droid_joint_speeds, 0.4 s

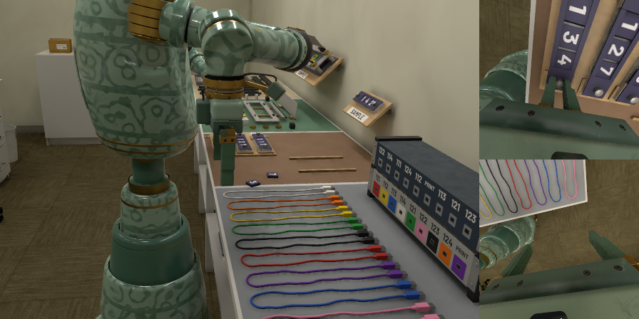R joints 82 15 89 118 56 122 6, 159 -580 289, 0 0 -100, 0 -100 0, 110. L joints 31 63 -74 119 68 -82 -6, 268 290 41, 0 0 -100, 100 -1 0, 15. Torso joints 435. Base. Camera 75 -1277 557, 15 93 -34, 99 -15 3

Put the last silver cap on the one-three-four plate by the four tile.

[0.00, 0.00, 0.00, 0.00, 0.00, 0.00, 0.00, 0.00, 0.00, 0.00, 0.00, 0.01, 0.00, -0.01, 0.01, 0.73, 0.000, 0.000, 0.000, 0.000]
